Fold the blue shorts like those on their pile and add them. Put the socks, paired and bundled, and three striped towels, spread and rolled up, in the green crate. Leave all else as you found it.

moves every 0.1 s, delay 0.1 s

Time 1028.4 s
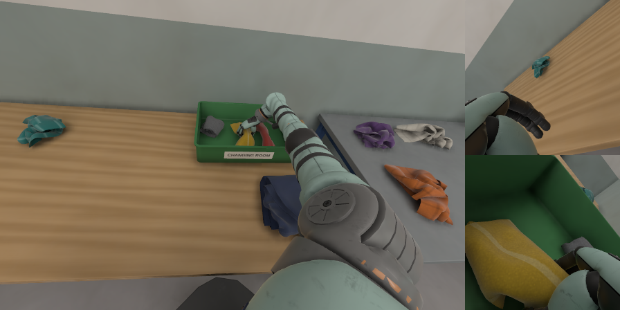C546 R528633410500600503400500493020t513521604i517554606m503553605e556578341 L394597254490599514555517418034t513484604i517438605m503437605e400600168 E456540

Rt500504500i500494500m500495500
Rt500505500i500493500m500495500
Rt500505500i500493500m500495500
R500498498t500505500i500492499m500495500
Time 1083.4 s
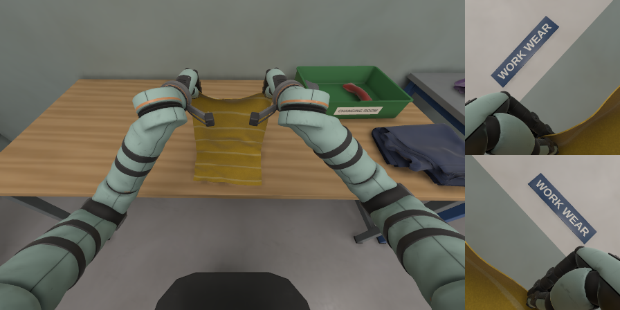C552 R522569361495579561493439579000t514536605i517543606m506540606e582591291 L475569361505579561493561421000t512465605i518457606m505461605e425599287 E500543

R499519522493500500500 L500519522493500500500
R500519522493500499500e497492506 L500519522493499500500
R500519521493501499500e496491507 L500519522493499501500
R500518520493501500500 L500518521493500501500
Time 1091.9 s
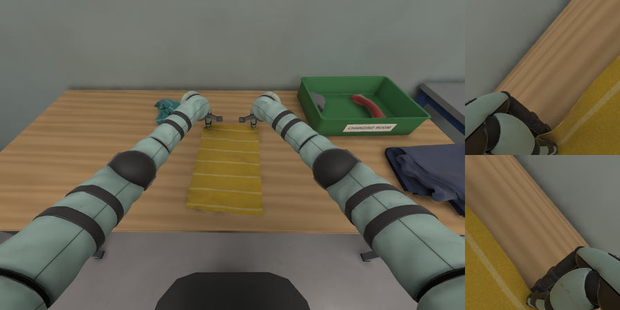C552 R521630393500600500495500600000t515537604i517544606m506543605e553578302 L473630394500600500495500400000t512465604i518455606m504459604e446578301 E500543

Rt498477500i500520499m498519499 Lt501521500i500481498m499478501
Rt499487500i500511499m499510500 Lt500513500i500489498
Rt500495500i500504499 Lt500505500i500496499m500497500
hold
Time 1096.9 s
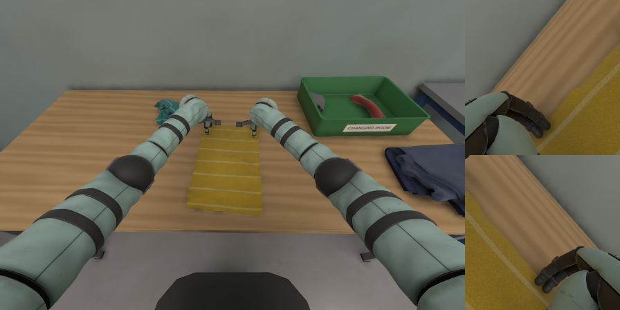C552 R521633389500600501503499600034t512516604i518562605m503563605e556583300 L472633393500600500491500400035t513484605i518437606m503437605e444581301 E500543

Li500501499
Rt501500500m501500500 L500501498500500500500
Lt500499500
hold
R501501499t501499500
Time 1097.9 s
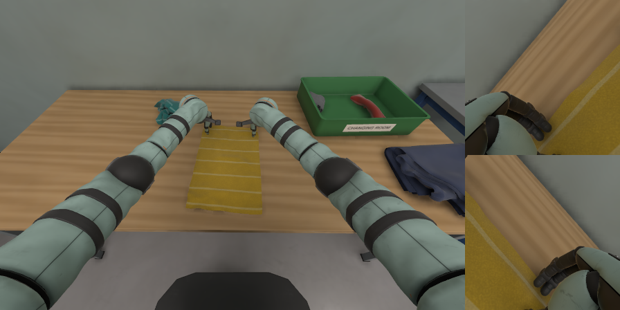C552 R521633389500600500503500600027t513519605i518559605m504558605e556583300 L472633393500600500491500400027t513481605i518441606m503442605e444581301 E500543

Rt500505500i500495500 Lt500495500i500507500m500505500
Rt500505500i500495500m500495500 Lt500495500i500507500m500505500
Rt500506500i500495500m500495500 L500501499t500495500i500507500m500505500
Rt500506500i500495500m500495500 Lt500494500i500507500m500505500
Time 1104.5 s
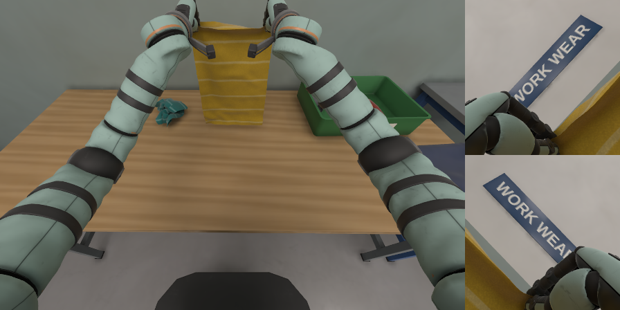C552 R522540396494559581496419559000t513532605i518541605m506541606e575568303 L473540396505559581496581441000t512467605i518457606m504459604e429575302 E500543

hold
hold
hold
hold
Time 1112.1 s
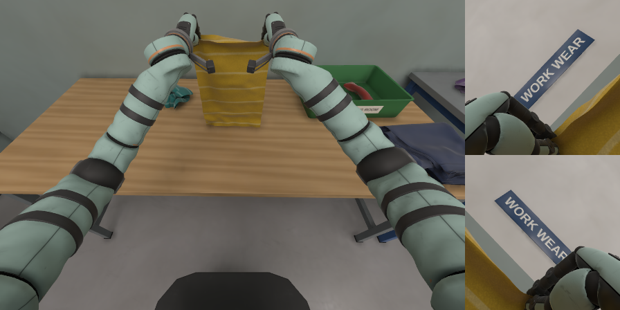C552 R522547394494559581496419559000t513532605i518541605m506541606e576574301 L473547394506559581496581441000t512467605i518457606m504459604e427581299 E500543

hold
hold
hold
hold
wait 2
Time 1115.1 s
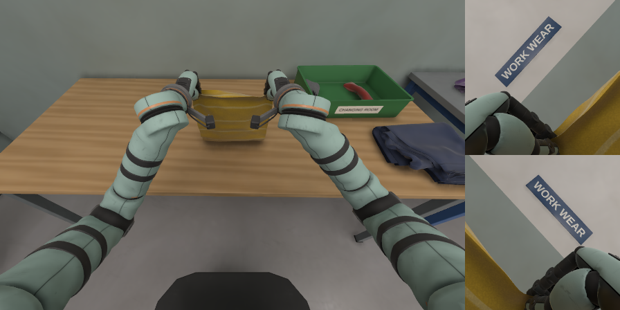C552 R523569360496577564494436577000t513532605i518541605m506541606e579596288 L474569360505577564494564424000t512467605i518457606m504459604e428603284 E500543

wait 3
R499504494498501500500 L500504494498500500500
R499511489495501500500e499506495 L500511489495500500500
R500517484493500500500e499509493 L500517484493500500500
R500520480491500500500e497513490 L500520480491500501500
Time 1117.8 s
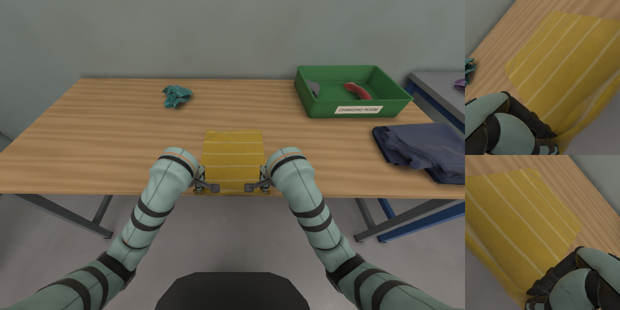C552 R522620314500598480497520598000t513532605i519541605m506541606e564620261 L474620314500598480496480402000t512466605i518457606m504459604e431619262 E500543

hold
hold
hold
R499498498497499500500e519490517 L501499498497500500500e483490515
R500499496492500500500e537478531 L501499497493500500500e469480527
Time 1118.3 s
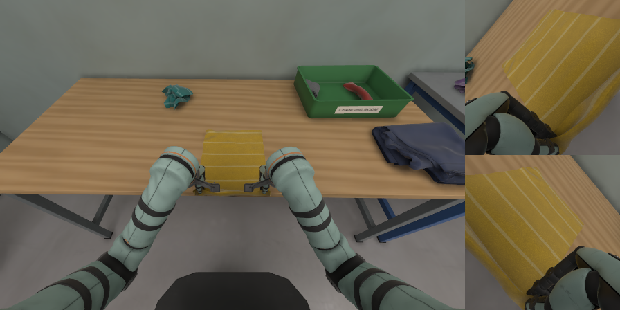C552 R522621314500598479497521598000t513532605i519541605m506541606e564620261 L474621314500598479496479402000t512466605i518457606m504459604e432620262 E500543

R502500496487500499500e538471536 L499500497488500501500e467473532
R503500497485500499500e531468534 L499501497485500501500e471470533
R502501499484500499500 L499501499484499500500
R501501501484500500500e513474524 L499502502484499500500e486475524
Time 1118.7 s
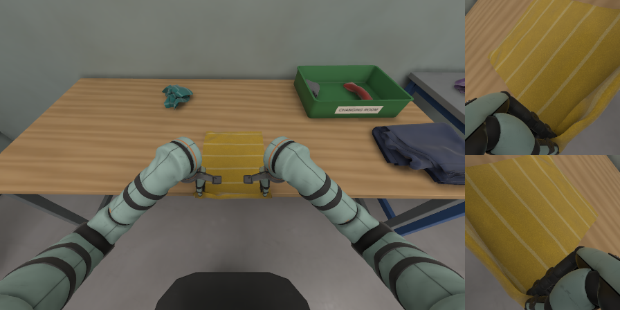C552 R523622312502592461497539592000t513532605i519541605m506541606e579609275 L474622312498592461497461408000t512466605i518456606m504459604e419609274 E500543

R500503504484500500500 L499503505484500500500
R501505507484501500500e502482516 L499505507484500500500e497482517
R500507507485501500500e501484514 L500507507485500500500e499484515
R500508508487500500500e498487512 L500507508487500500500e502487512
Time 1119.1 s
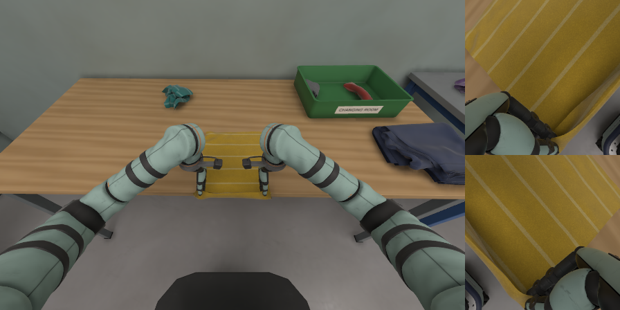C552 R523624314502580440498560580000t513532605i519541605m506541606e583599284 L474624314497580440497440420000t512466605i518456606m504459604e415599284 E500543

R500508508489500500500e496490510 L500508508489500500500e504490510
R501508508490500500500e495491509 L500508508491499500500e505491509
R500507509493500500500e494494507 L500507509494499500500e506494507
R500505509497500500500e493498505 L499506509496500500500e507497505
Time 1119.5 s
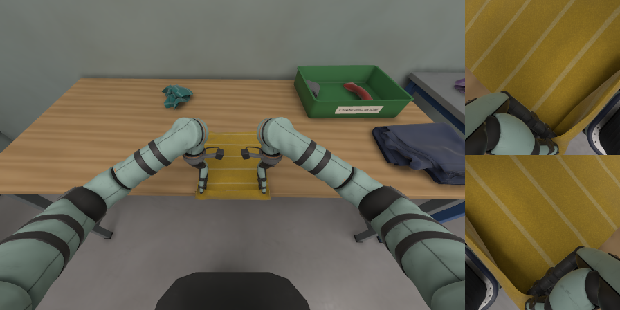C552 R523628318503568427498573568000t513532605i519541605m506541606e581593289 L474628318497569428498428431000t512466605i518456606m504459604e416594288 E500543

R500504506499500500500e494500502 L500504507
R500502504 L500502504
R500500502500500500500 L500500501500500500500
hold
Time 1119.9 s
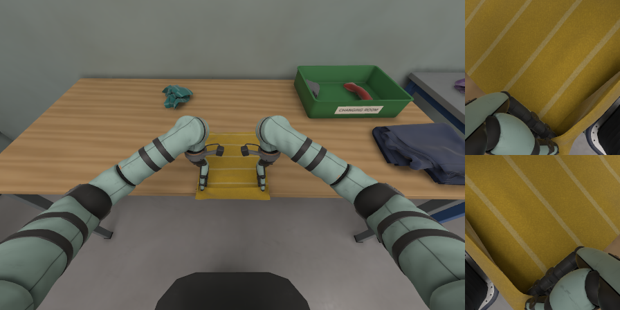C552 R523630321503567426498575567000t513532605i519541605m506541606e579593290 L474630321497567426498426433000t512466605i518456606m504459604e418593290 E500543

L500498499
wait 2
R500499501499500501500 L500499501
R500500503498500501500 L500500503498500500500
R500500504498500500500 L500500504497500500500
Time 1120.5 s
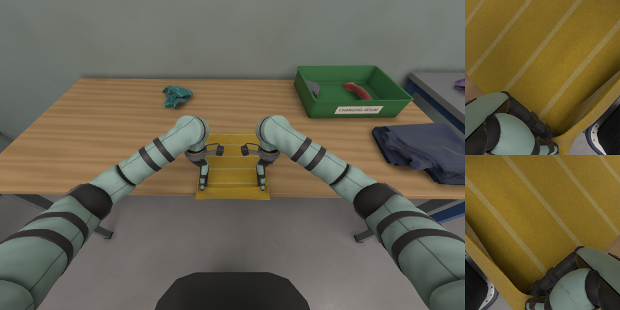C552 R523630321502566425498575566000t513532605i519541605m506541606e579593290 L474630321497567426498425433000t512466605i518456606m504459604e419593290 E500543

R501500504497500500500 L500499504497500500500
R500499504497500500500 L500499504498500500500
R500498504498500500500 L500499504498500500500
R500498502499500500500 Le503495505
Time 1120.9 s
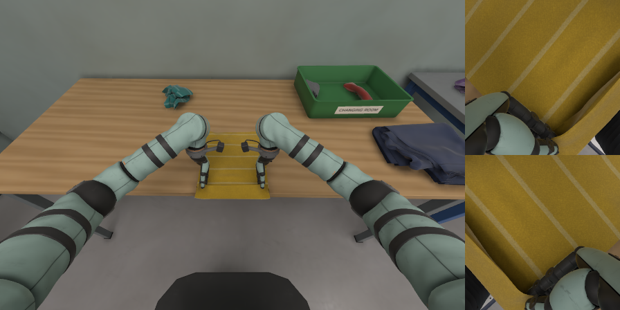C552 R523631323502563422498578563000t513532605i519541605m506541606e577592292 L474630323497563423498423437000t512466605i518456606m504459604e421592291 E500543

hold
hold
R500496498508500500500 L500496499508500500500t503474488
R501494497516499501500t502517493i498492496m498498497 L500493499516501499500t502484493i499510496m500500499
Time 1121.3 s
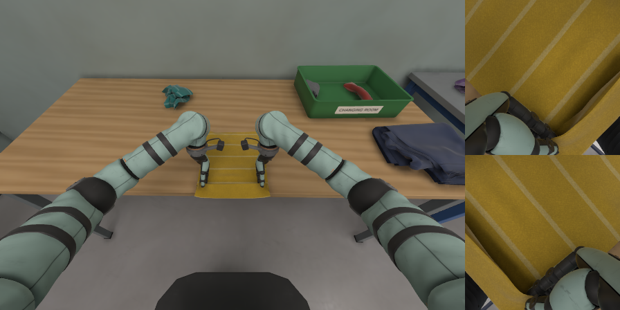C552 R523630324502562421498579562000t513532605i519541605m506541606e576591292 L474630324497562422498422438000t512466605i518456606m504459604e421591292 E500543

R501494497518499501500t500497499i499510501m498512500e507516485 L500494498518501499500t501505499i500489501m500486501
R500496498518499501500t500482500i500521501m499525501 L500496498517501499500t500520500i500480500m500478501
R499497500517499501500t501479500i500523500m499522500 L500497499517501499500t500523499i499479499m500480500e496516486
R500498500516499501500t500481500i500518499m499515499 L500497500516501499500t500519500i499484498m500485500
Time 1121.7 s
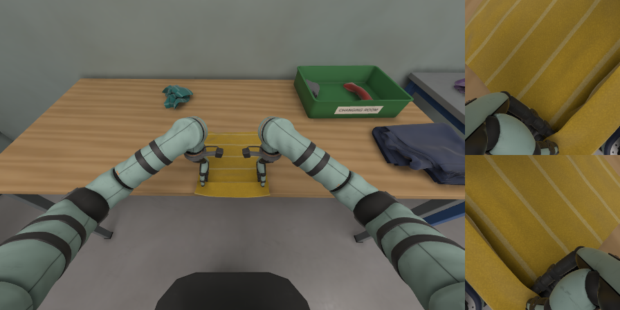C552 R523629324502580440496560580008t512530604i518549606m504551606e580597286 L474629325497580440496440420008t513469604i518449607m503448605e416595288 E500543

R500498500515499501500t500492500i500508499 L500498500515501499500t500509500i500493499m500494500
R500497500514499500500t500498500m500502500 L501498500514501499500t500502500i500498500
R500498499513499500500 L501499499513501500500
R500500499513499501500 L500499499513501500500
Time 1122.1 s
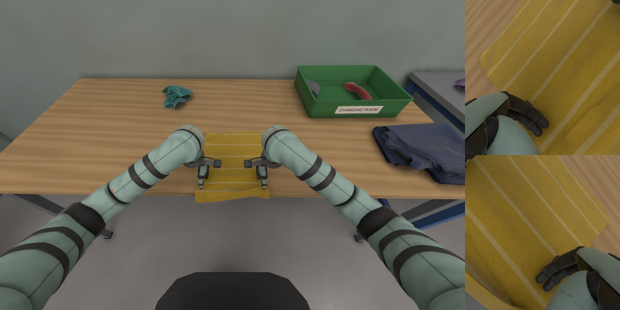C552 R523629325502592460494540592041t513513605i518566605m503566605e582603280 L474629326498592460494460408041t513488605i518434605m503435605e414601282 E500543

R499500500512499501500 L500499500512501499500e498510487
R499499500511500500500 L500500500511501499500
R500500500510500500500 L500500500510501499500
R500501500509499501500 L500501500509500500500
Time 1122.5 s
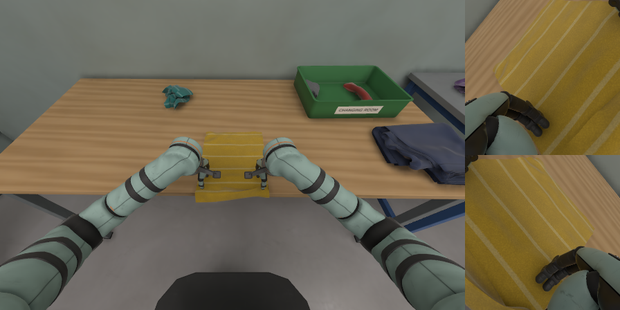C552 R523630327501597478493522597041t513513605i518566605m503566606e583606276 L474630327499598478492478403040t513487604i518434606m503435605e413605276 E500543

R500502500508499501500 L501502500508500500500
R500503500507500500500 L501503500507501500500
R500502500504500500500 L500502500
hold
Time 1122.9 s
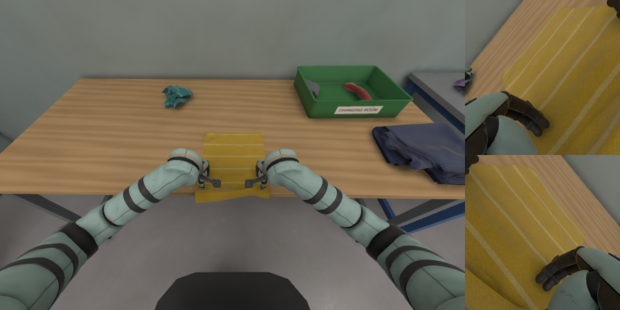C552 R523631327501599490492510599041t513513605i518566605m503566606e586608272 L475631328499600490491490401040t513487604i518434606m503435605e411607273 E500543

R500499499
hold
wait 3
L501495496496501500500t500503500i500498500m500497500
L502491493491502500500t500508500i500492500m500492500
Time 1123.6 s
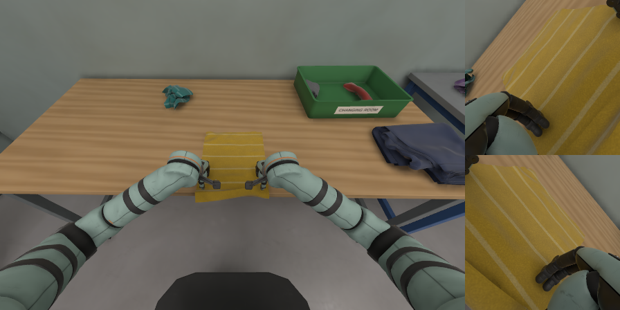C552 R523632327501600491492509599041t513513605i518566605m503566606e586608272 L475631328499600491491491401040t513487604i518434606m503435605e411607273 E500543

L505491487488502501500i500493500
L508492481488502501500
L509494479491502501500
R500498499501500500500 L508497479494502501500
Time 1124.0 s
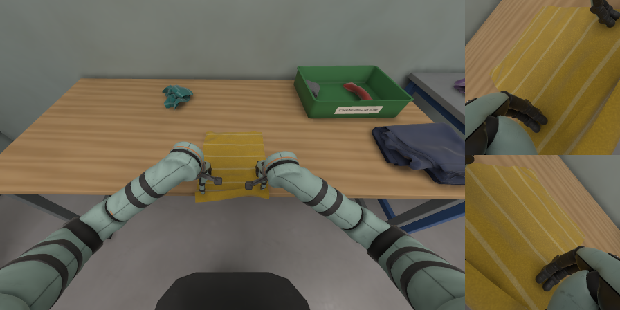C552 R523632327501600491492509599041t513513605i518566605m503566606e586608272 L477629322497597475488475404054t512494604i518427606m503427605e414606276 E500543

L506501482500501500500
L505503487507500499500
L503504491512500498500
L501504494516500498500
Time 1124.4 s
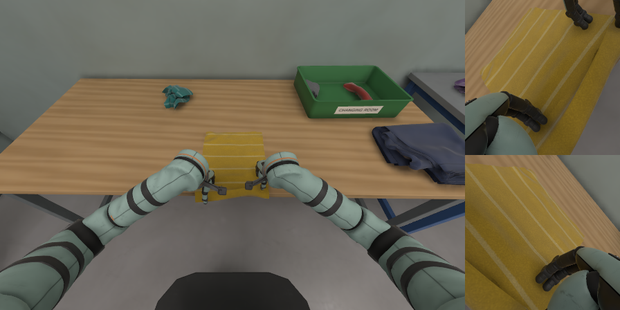C552 R523632328501600492492508599041t513513605i518566605m503566606e586608272 L479629315497597476487476404055t512495604i518427606m503427605e414608274 E500543

L500504496518500498500
L499504496518500497500
L499505496518500497500
L500505497518500498500
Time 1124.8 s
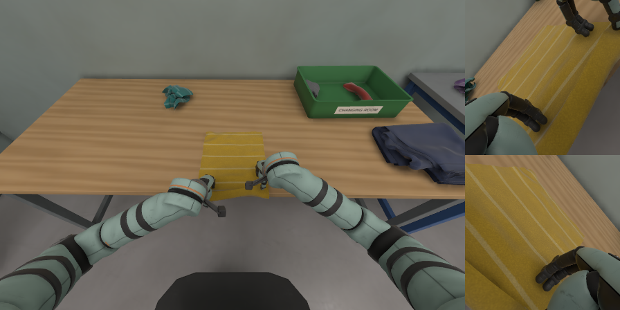C552 R523631328501600492492508599041t513513605i518566605m503566606e586608272 L480631314501600501486501401055t512495604i518427606m503427605e409611266 E500543

R500499499 L500504497518500498500
L500504497517500497500
L500502498511500498500
hold
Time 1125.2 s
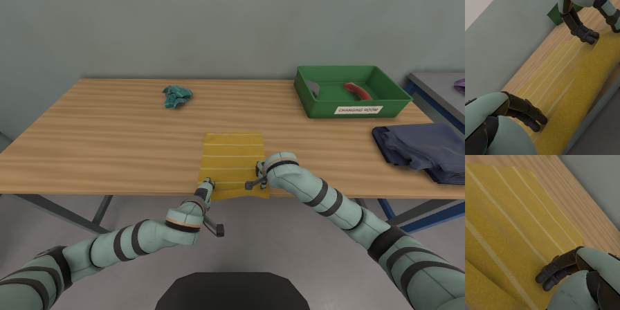C552 R523632328501600492492508599041t513513605i518566605m503566606e586608272 L480634314504596528487528405055t512495604i518427606m503427605e404611260 E500543

hold
hold
hold
L500498502503501500500
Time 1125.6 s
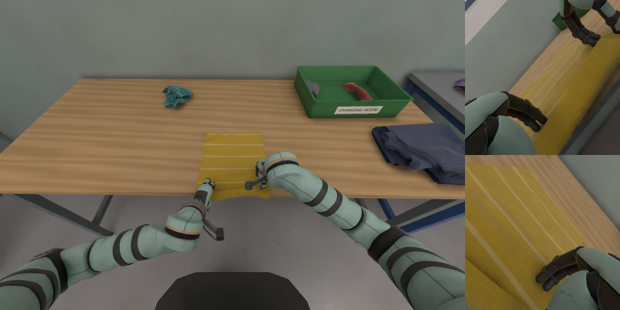C552 R523632328501600492492508599041t513513605i518566605m503566606e586608272 L480634314505595531487531406055t512495604i518427606m503427605e403611260 E500543

L501498505506501500500
L501498506507500499500
L501498506507500499500
L501498506507500499500
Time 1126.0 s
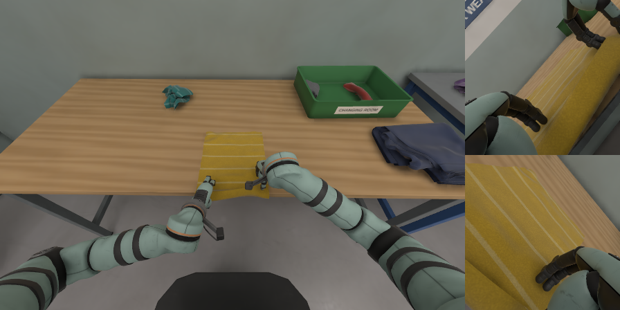C552 R523632328501600492492508599041t513513605i518566605m503566606e586608272 L480634317505592539487539409055t512495604i518427606m503427605e402610260 E500543

L500497506507500499500
L500496505507500499500
L500494504507500499500
L500493503505500499500e497496505
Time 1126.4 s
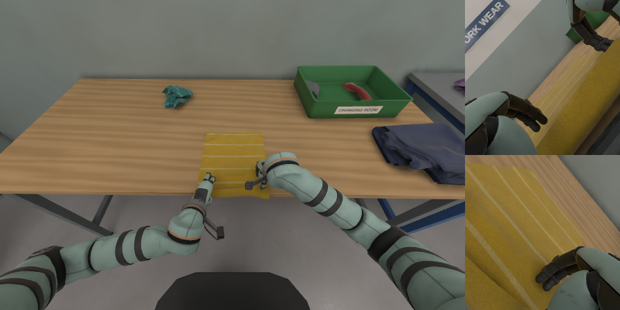C552 R523632328501600492492508599041t513513605i518566605m503566606e586608272 L481633320507588548488548413055t512495604i518427606m503427605e402610261 E500543

L499492502504500499500e498496505
L500491501503500500500
L500491500502500500500
L500491499502500500500
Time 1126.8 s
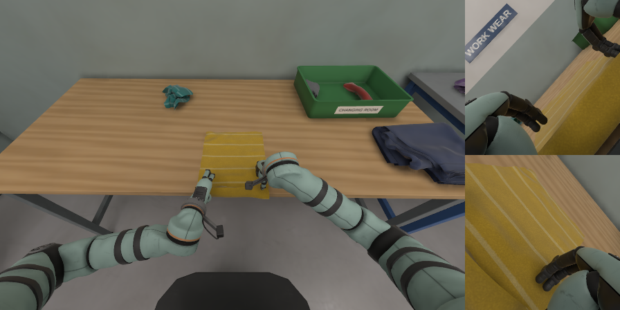C552 R523632328501600492492508599041t513513605i518566605m503566606e586608272 L480629321507585553488553416055t512495604i518427606m503427605e401609262 E500543

L500492499
hold
L501497499
hold
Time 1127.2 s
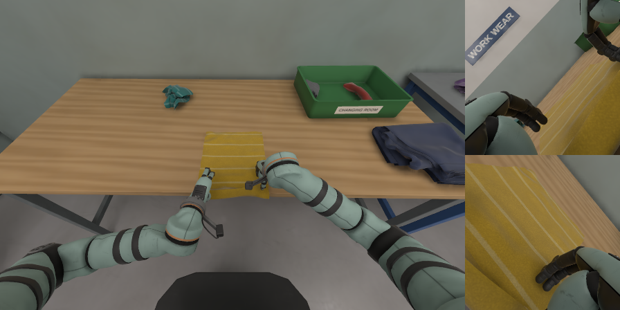C552 R523632328501600492492508599041t513513605i518566605m503566606e586608272 L480627321507584554488554417055t512495604i518427606m503427605e401609262 E500543

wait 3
L499499498t500496500i500502500m500503500
L499500497t500494500i500504500m500505500
L500500497m500505500
L500500497t500495500i500504500m500505500
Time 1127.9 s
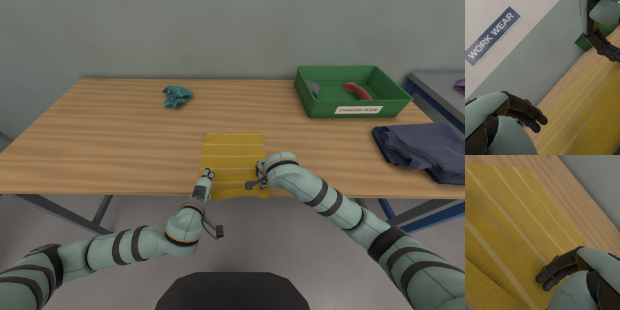C552 R523632328501600492492508599041t513513605i518566605m503566606e586608272 L480627321507584554488554417051t513492604i518428606m503429605e401609261 E500543

L499500497t500496500i500505500m500505500
L499500497t500496500i500505500m500505500
L500500496t500496500i500505500m500505500
L500500496t500496500i500506500m500505500
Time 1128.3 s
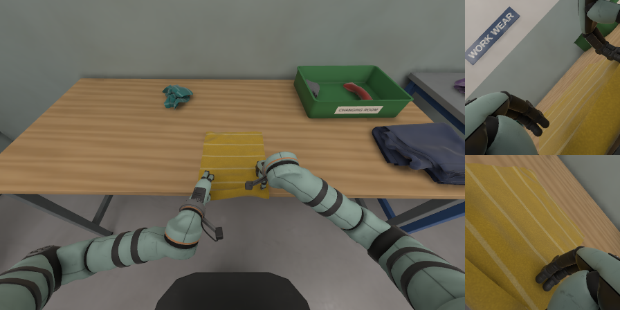C552 R523632328501600492492508599041t513513605i518566605m503566606e586608272 L480628320507584554488554417040t513487604i518434606m503435605e401609261 E500543

L500501496t500496500i500506500m500505500
L500501497t500496500i500506500m500505500
L499500497t500496500i500506500m500505500
L499500496t500496500i500506500m500505500
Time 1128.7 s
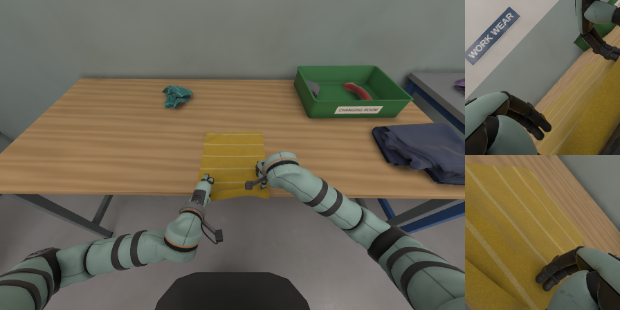C552 R523632328501600492492508599041t513513605i518566605m503566606e586608272 L480629318507584554488554417029t513483605i518441606m503441605e401609260 E500543

L500500496501500499500t500496500i500506500m500505500
L500500497t500495500i500506500m500505500
L499501497t500495500i500506500m500505500
L499500497t500495500i500506500m500505500
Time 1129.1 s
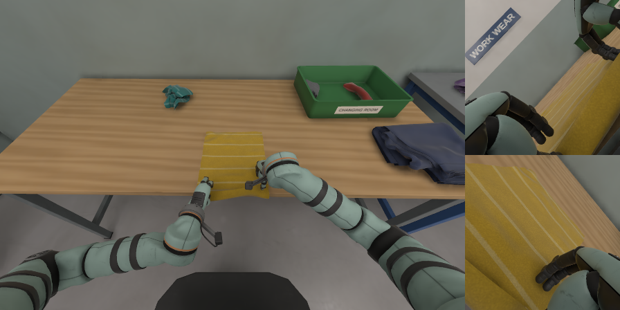C552 R523632328501600492492508599041t513513605i518566605m503566606e586608272 L480629317508584554488555417018t513478605i518448606m504447605e400610258 E500543

L500500497t500495500i500507500m500505500
L500500497t500495500i500507500m500505500
Lt500495500i500507499m500505500
L500499498t500495500i500507498m500506500
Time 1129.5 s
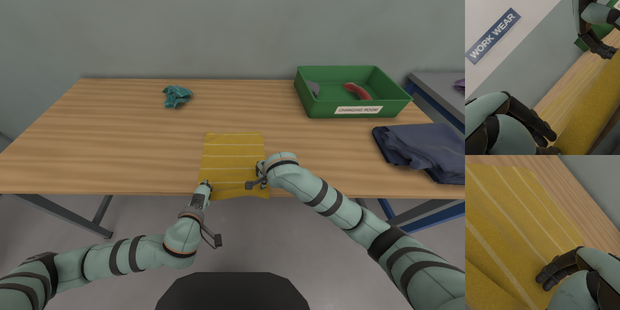C552 R523632328501600492492508599041t513513605i518566605m503566606e586608272 L480630316508583554488555417006t513472605i518455606m504453606e400610258 E500543

Lt500495500m500506500
Lt500495500m500506500
Lt500494499m500505499
Lt500493499
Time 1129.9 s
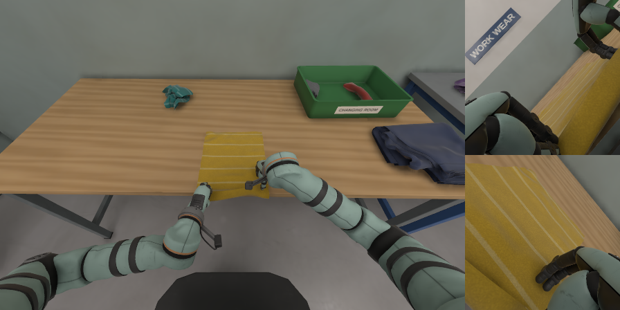C552 R523632328501600492492508599041t513513605i518566605m503566606e586608272 L479630316508584554488555417000t513468605i518460605m503459606e400610257 E500543

Lt500492499
hold
Li499503499
Lt501489496i499507497m500504498
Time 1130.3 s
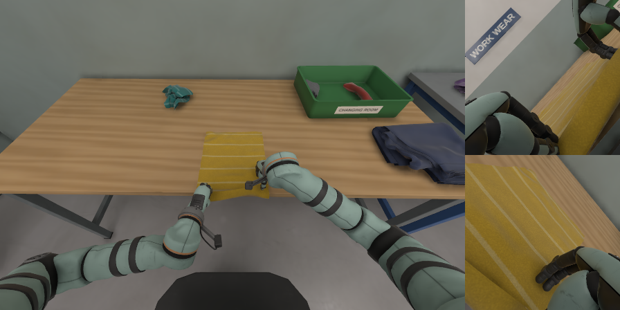C552 R523632328501600492492508599041t513513605i518566605m503566606e586608272 L480630316508584554488555417000t512466606i518459605m503461606e400610257 E500543

Lt502484493i498511495m501506497
Lt502482492i498512494
hold
L500499499
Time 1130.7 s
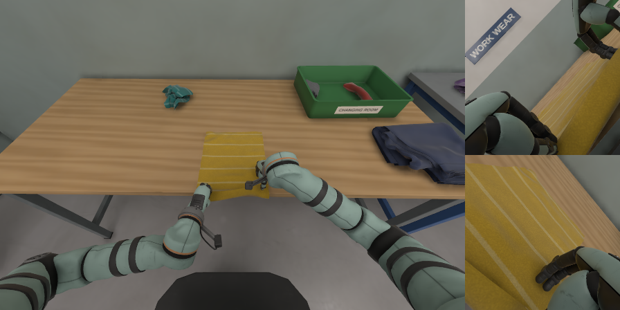C552 R523632328501600492492508599041t513513605i518566605m503566606e586608272 L480630316508584554488555417000t512464605i518459605m504462605e400610257 E500543

Li497510496
hold
hold
R497495500t500496500i500504500m500504500
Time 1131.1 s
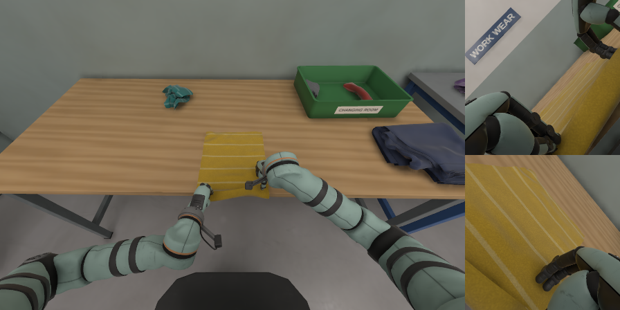C552 R523632328501600492492508599041t513513605i518566605m503566606e586608272 L479630316508584554488555417000t513462604i521462604m505462605e400610257 E500543

R494492500500499500500
R491489500501498500500m500503500
R489486501
R488484501501498500500
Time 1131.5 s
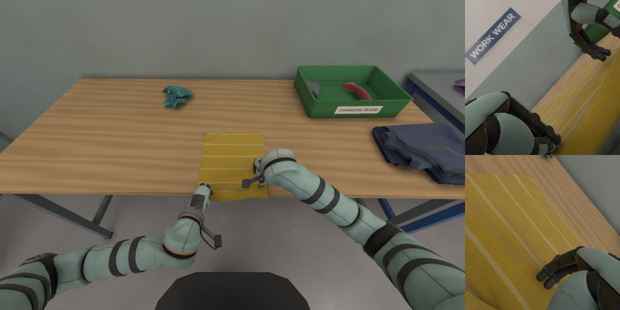C552 R520628328501600492490508599048t513510605i518570605m503570606e584608274 L479630316508584554488555417000t513462604i521462604m505462605e400610257 E500543

R489485499503497501500
R493488496507498501500 Lt500501500i497496501m499496500
R497491492511499501500 L501499499
R500494486514499502500
